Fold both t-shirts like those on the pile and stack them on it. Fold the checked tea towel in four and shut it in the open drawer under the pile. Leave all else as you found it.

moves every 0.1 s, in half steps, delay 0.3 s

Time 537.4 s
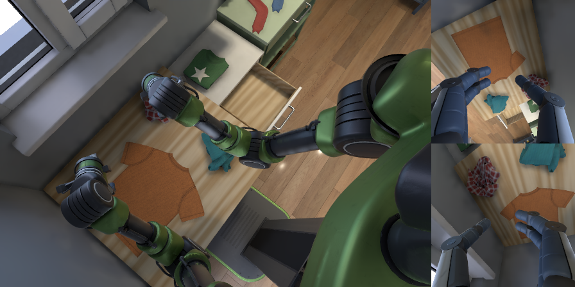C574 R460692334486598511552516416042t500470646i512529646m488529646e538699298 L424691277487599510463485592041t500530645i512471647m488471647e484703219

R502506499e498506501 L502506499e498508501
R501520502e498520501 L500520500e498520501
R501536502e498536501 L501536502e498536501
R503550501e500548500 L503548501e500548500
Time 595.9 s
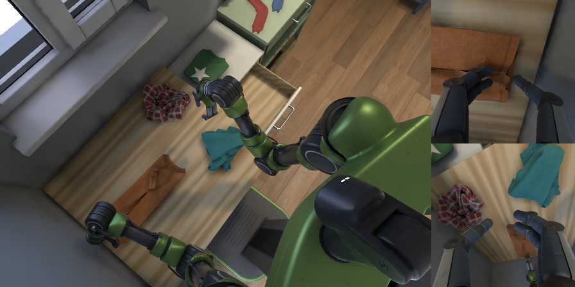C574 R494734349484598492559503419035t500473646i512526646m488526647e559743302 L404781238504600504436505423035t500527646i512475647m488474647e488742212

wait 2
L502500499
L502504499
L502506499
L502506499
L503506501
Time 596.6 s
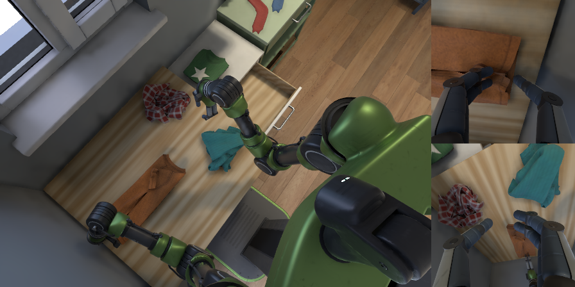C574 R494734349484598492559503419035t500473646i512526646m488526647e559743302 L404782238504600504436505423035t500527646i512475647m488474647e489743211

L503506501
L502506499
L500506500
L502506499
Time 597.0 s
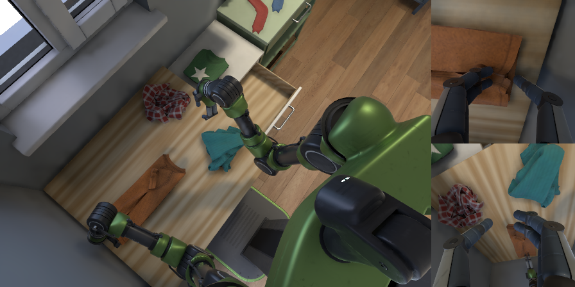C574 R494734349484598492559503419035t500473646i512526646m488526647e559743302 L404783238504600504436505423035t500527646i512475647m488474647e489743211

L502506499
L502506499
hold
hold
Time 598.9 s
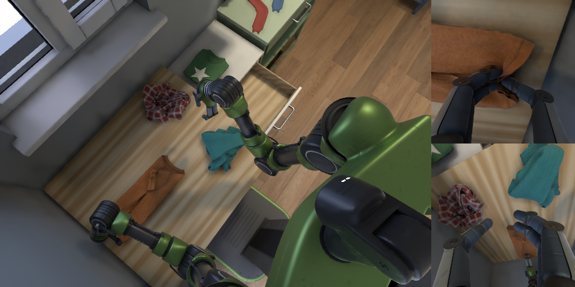C574 R494734349484598492559503419035t500473646i512526646m488526647e559743302 L405786240503600504436505423000t500506639i512491643m488491643e490743211

L507506503i500512495
L507506503t500486494m500513495
L507504503
L508504505t500486493
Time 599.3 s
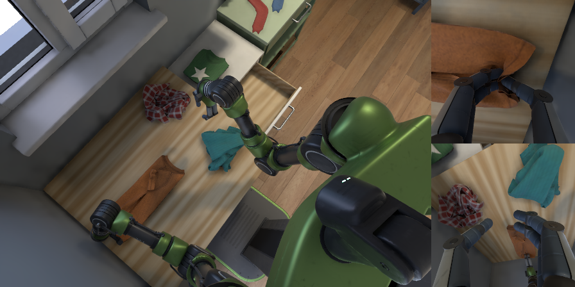C574 R494734349484598492559503419035t500473646i512526646m488526647e559743302 L405786240503600504436505423000t500506640i512492643m488492643e490743211

Li500513494
Lt500485492i500514494m500514494
L504506500
hold
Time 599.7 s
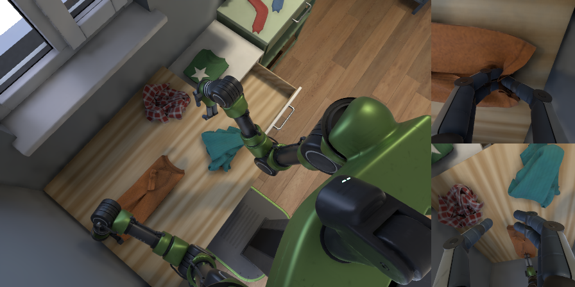C574 R494734349484598492559503419035t500473646i512526646m488526647e559743302 L406785241503600504436505423000t500505641i512492644m488492644e490743211

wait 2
L504496502500500500500
L508492505
L509486506
L509480506
L509476506
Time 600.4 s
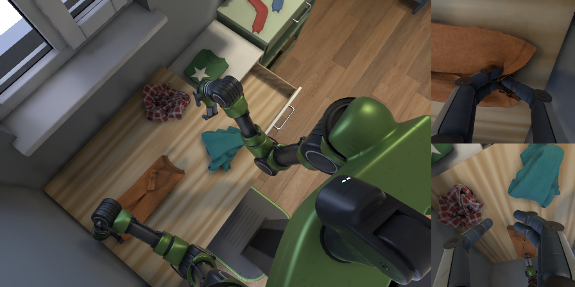C574 R494734349484598492559503419035t500473646i512526646m488526647e559743302 L406785242503600504436505423000t500505641i512492644m488492644e490743211

L508474509
L510476508
L508476509
L511476510
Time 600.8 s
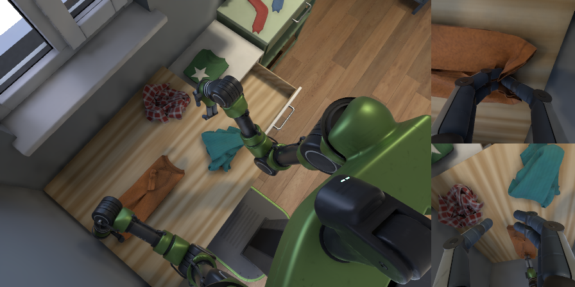C574 R494734349484598492559503419035t500473646i512526646m488526647e559743302 L408782243503600504436505423000t500505641i512492644m488492644e490743212

L508476509
L506482506
L504490502
hold
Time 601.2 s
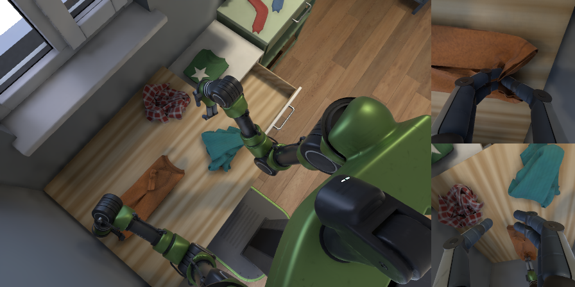C574 R494734349484598492559503419035t500473646i512526646m488526647e559743302 L409778245503600504436505423000t500505641i512492644m488492644e490743212

hold
hold
hold
hold
L500500500
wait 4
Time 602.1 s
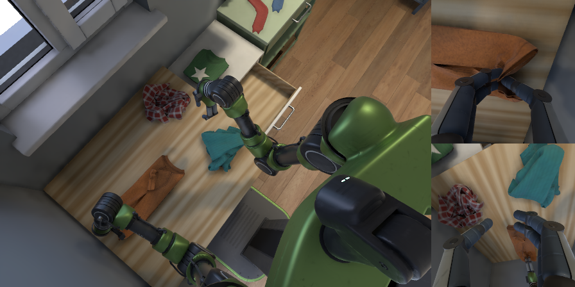C574 R494734349484598492559503419035t500473646i512526646m488526647e559743302 L409776245503600504436505423000t500505641i512492644m488492644e490743213

R502496499 L502500499
R502490499e498490501 Le502492499
R502482499e500482500 Le503484498
R502474499e500474500 Le503474498
R502468499e500468500 Le505468497
R502462499e500462500 Le505464497
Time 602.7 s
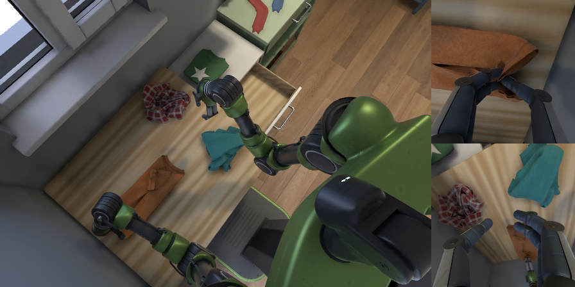C574 R494733349484598492559503419035t500473646i512526646m488526647e559742302 L409777245503600504436505423000t500505641i512492644m488492644e490742213

R502458499e500456500 L502502499e507458496
R502454499e500452500 Le507454496
R502450499e500450500 Le505452497
R502448499e498448501 Le503450498
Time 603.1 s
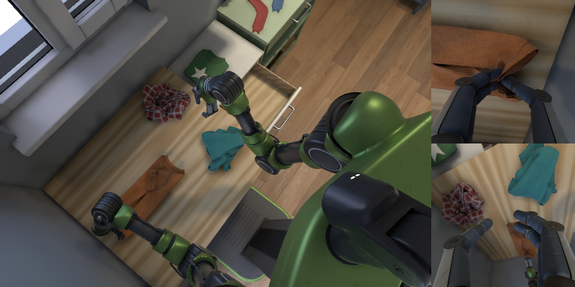C574 R494727349484598492559503419035t500473646i512526646m488526647e559737302 L409776245503600504436505423000t500505641i512492644m488492644e491737212

R502446499e498448501 L502498499e503450498
R502448499e498448501 Le502448499
R502450499e500448500 Le502448499
R502452499e502452499 Le500452500
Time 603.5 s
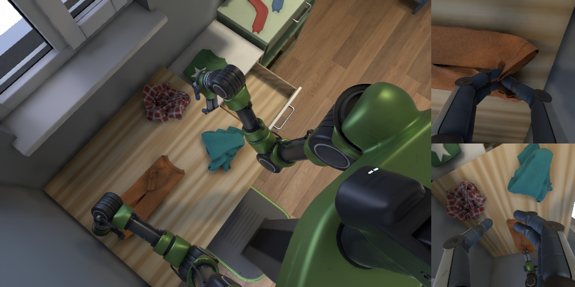C574 R494719349484598492559503419035t500473646i512526646m488526647e559729302 L409777245503600504436505423000t500505641i512492644m488492644e492729212

R503456498e500456500 L502498499e498456501
R503462498e500462500 Le498462501
R502468499e498468501 Le498468501
R502474499e498476501 L502496499
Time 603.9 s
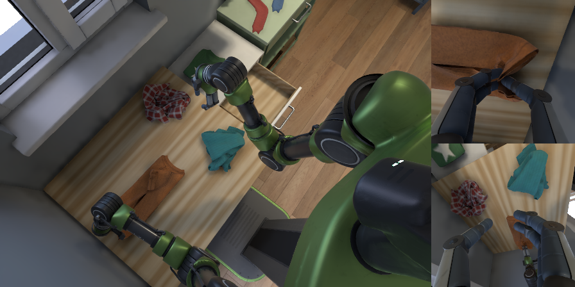C574 R494710349484598492559503419035t500473646i512526646m488526647e559720302 L409777245503600504436505423000t500505641i512492644m488492644e492720211

R502482499e498484501
hold
hold
hold
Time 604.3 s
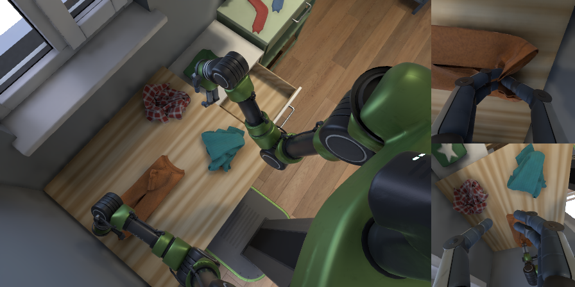C574 R494705349484598492559503419035t500473646i512526646m488526647e559714302 L409777245503600504436505423000t500505641i512492644m488492644e492714211

R495498503493512507500 L503492501
R489498505487524513500 L505488504
R484498508481534519500 L506484506
R484496508482536521500 L509482506498500501500
R482496509481536522500 L509480506
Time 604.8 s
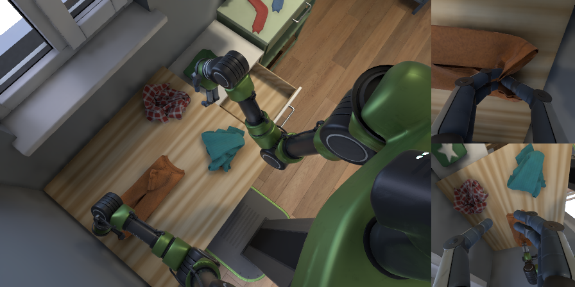C574 R494704349483598492558503418035t500473646i512526646m488526647e559713302 L409776245503600504436505423000t500505641i512492644m488492644e492713211

R481494512481534522500 L510480508
R481494512481534522500 L510482508498500501500
R481492514481534522500 L510480508
R481492514481534522500 L511480510
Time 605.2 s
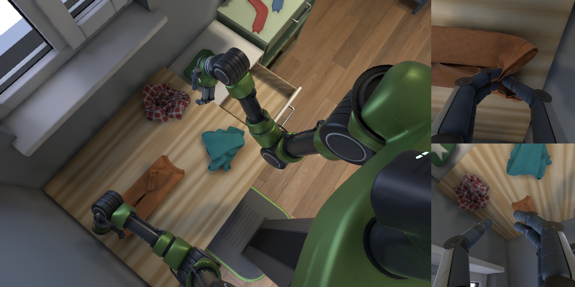C574 R490704350470594486539499408035t500473646i512526646m488526647e559713302 L410774246503600503436504423000t500505641i512492644m488492644e493713211

R482490516481534522500 L511480510
R481488519481534522500 L511480510498500501500
R481488519481534522500 L511480510
R482488521481534522500 L512480511498500501500
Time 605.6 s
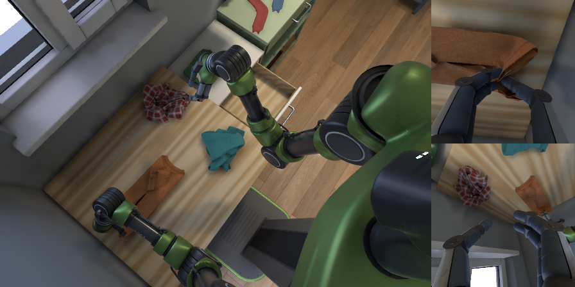C574 R486703353454587483520491402035t500473646i512526646m488526647e560713303 L412770248502600502436503423000t500505641i512492644m488492644e493713211

R483488522482534523500 L513480513
R484486524482534523500 L513480513499500503500
R484486524482532523500 L513482513
R487484525481532522500 L514484515499502503500
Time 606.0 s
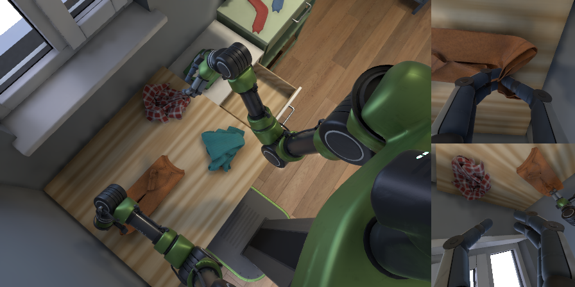C574 R482701356440578484501481402035t500473646i512526646m488526647e560713304 L414767250502600501436502423000t500505641i512492644m488492644e494713212

R488484526481532522500 L515484517498502501500
R486484527479534523500 L517486515497502502500
R488484529480534524500 L515484517498500504500
R489484528480532524500 L518484517
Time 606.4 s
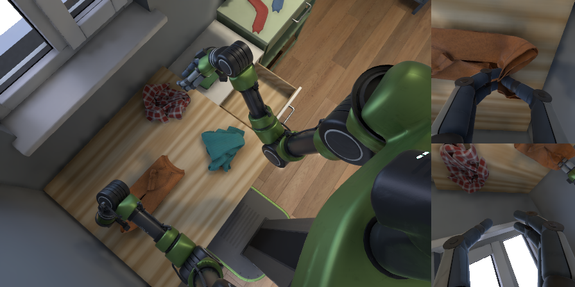C574 R479698361427567489485468406035t500473646i512526646m488526647e561713304 L416764253500600501436501423000t500505641i512492644m488492644e495714212

R492484529482532523500 L519484519500500504500
R493486530479532523500 L519486519500502504500
R494486532479532523500 L519486519500502504500
R496484531480532524500 L518486522499502503500
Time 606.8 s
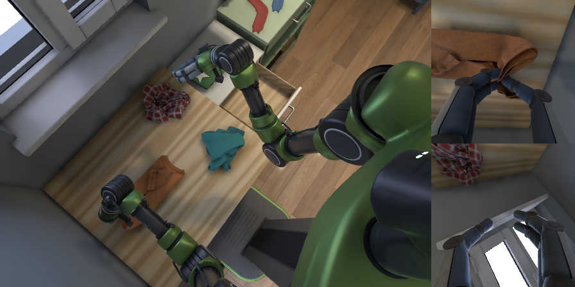C574 R476695367417555497473454415035t500473646i512526646m488526647e561713304 L418762256498600499436499424000t500505641i512492644m488492644e495714212

R496484531480532524500 L518486522499502503500
R499486532479532523500 L519488523500502504500
R500488533479532523500 L521488522500502504500
R501488532479532523500 L523490521500502504500
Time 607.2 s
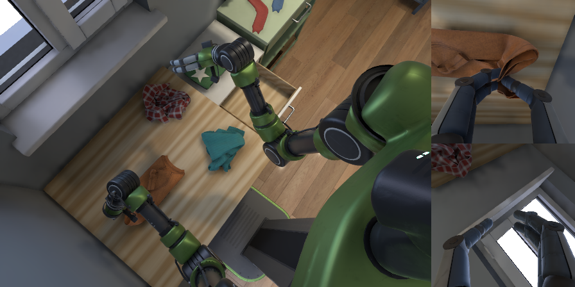C574 R474693372410543508465440428035t500473646i512526646m488526647e562713304 L422759259496600499435497424000t500505641i512492644m488492644e496714212

R503488531477532524500 L521490522
R503490531477530524500 L522492524499500506500
R505490530477530524500 L522494524
R506492532479530523500 L522496524499502506500
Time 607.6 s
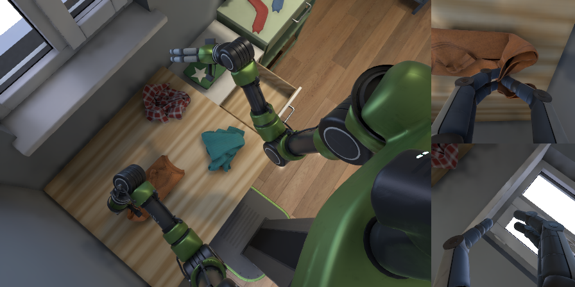C574 R474690379408532521462426444035t500473646i512526646m488526647e562713305 L425757264493600499434495425000t500505641i512492644m488492644e497714213

R507494531477532524500 L521498522
R509496530477532524500 L522498524499502503500
R510498527476532522500 L522500524498500504500
R510500527476530522500 L522502524498500504500
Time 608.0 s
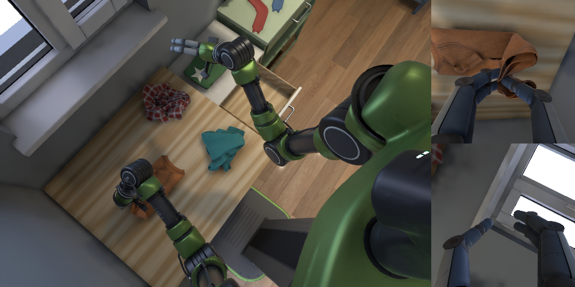C574 R474688385409522535465414462035t500473646i512526646m488526647e562713305 L429756268491600499434493425000t500505641i512492644m488492644e498714214

R510500524478528521500 L521502522498500504500
R508500516483520515500 L516502514
L509500506
hold
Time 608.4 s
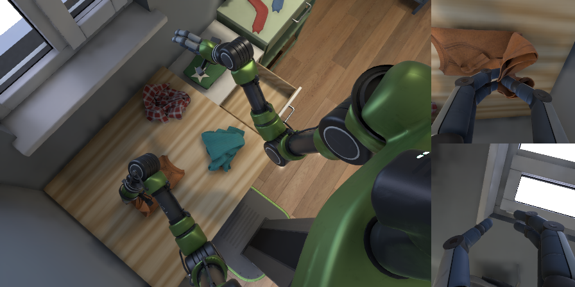C574 R476688391414516549472406481035t500473646i512526646m488526647e562713305 L432757272488599497434490426000t500505641i512492644m488492644e498714215

hold
hold
hold
hold
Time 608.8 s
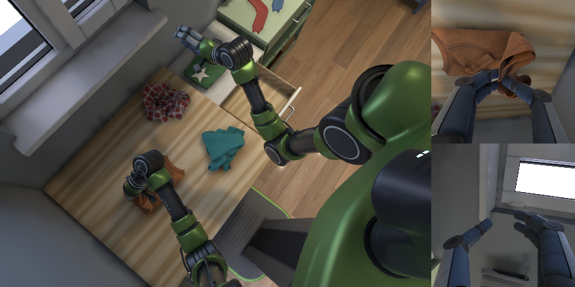C574 R477688393418514555477403491035t500473646i512526646m488526647e562713305 L434757274487599497434489426000t500505641i512492644m488492644e498713216

R501496497
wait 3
R506502506493510507500 L510500508499500503500
R508504514483520515500 L517504515
R513508520478528521500 L522506524498500504500
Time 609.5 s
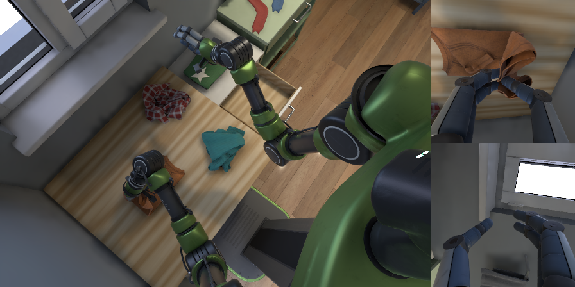C574 R477688393418514555477403491035t500473646i512526646m488526647e562713305 L434757274487599497434489426000t500505641i512492644m488492644e498713216

R514508522476530522500 L523506526498502504500
R514510519473530521500 L523506526498502504500
R513510518473530521500 L522506524498500504500
R515512517473530521500 L521508522498500504500
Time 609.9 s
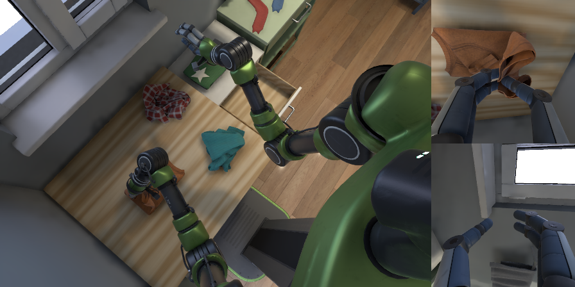C574 R478689396424513563485401502035t500473646i512526646m488526647e562713305 L437758277486599496434487426000t500505641i512492644m488492644e498713217

R515514517475530520500 L521508522
R516516514475530520500 L520508521498500504500
R515518512473530521500 L520508521498500504500
R515520509472530520500 L518508522497500502500
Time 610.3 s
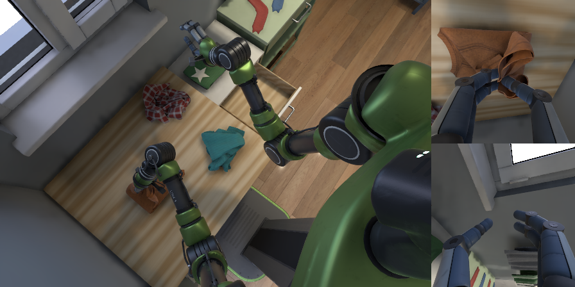C574 R481691400435515574500402519035t500473646i512526646m488526647e562713305 L440759282483598494434484427000t500505641i512492644m488492644e498713219

R515520509472528520500 L518508522497500502500
R516522507472528520500 L517510520497498502500
R515522505472528520500 L519512519497498502500
R513524501472530520500 L519512519495498503500
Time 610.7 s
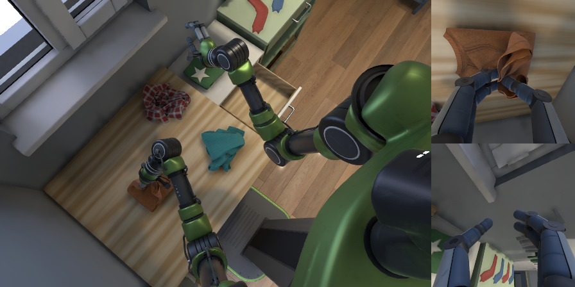C574 R484695403447520582517407533035t500473646i512526646m488526647e562713305 L444761286481598493434482427000t500505641i512492644m488492644e498712222

R512524500472530520500 L519512519
R512526497471530518500 L518514517496500500500
R511528495471528518500 L515514517496500500500
R511528491471528518500 L515514517497500502500
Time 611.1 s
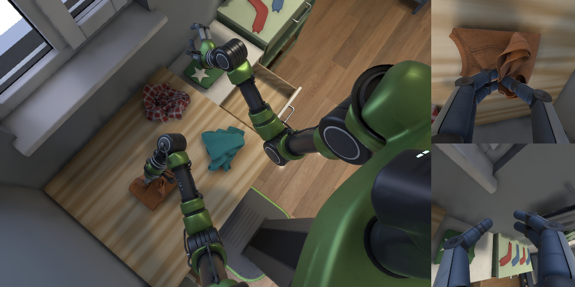C574 R486700404459529587535417544035t500473646i512526646m488526647e562713305 L447763289479597490435479427000t500505641i512492644m488492644e498711226

R510530489471528518500 L515514517497498502500
R509530487470528516500 L514516515497498502500
R507530484470528516500 L514516515497498502500
R505530482470528516500 L513516513497500502500
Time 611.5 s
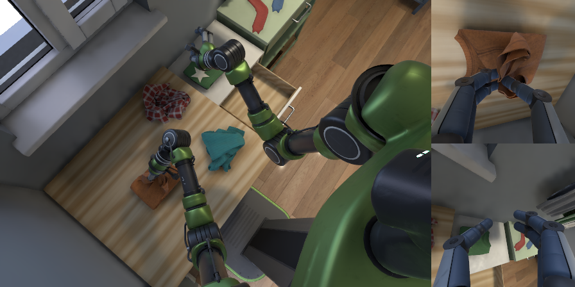C574 R489705403471540587552430550035t500473646i512526646m488526647e562713305 L449766293479597487436476427000t500505641i512492644m488492644e498710230

R503532479470528516500 L513514513497500502500
R502532477467528516500 L512512511496500500500
R500532474467526516500 L512514511496498500500
R501530471467526516500 L511514510496498500500
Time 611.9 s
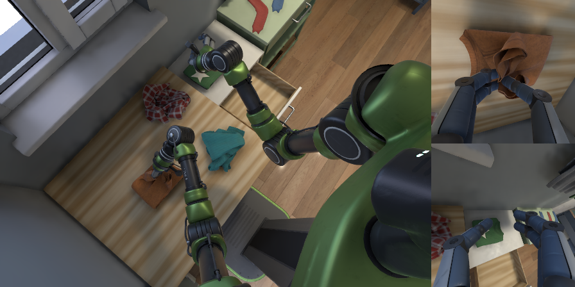C574 R490710401480551583565444551035t500473646i512526646m488526647e561713305 L451768295478596485437474427000t500505641i512492644m488492644e498709233

R499530468468526513500 L511514510496498500500
R497530464468528513500 L510514508496498500500
R494528464465526512500 L508512509
R492528460465526512500 L507512507496498500500
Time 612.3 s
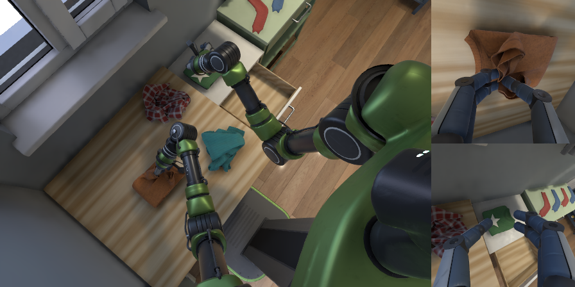C574 R490717397488567573580463548035t500473646i512526646m488526647e561712305 L454771298477596481437471428000t500505641i512492644m488492644e498708238

R491526459465526512500 L509514506
R490526454467526511500 L507512507496498500500
R489524453467526511500 L508514505
R487524449464526511500 L506512506498498501500
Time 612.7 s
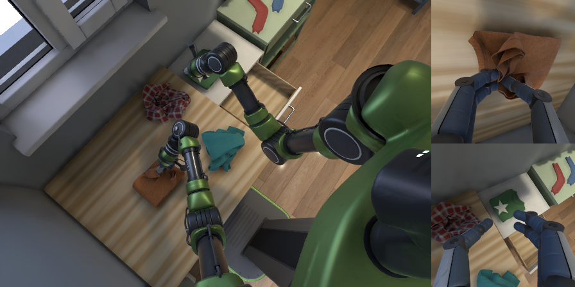C574 R489723390493580559589478540035t500473646i512526646m488526647e560712306 L455774299477595479438469428000t500506641i512492644m488492644e498706241

R486522447463526509500 L506512506498498501500
R482520445463524509500 L505510504497498499500
R483516447467522507500 L505508504497498499500
R488510462477516505500 L504506502
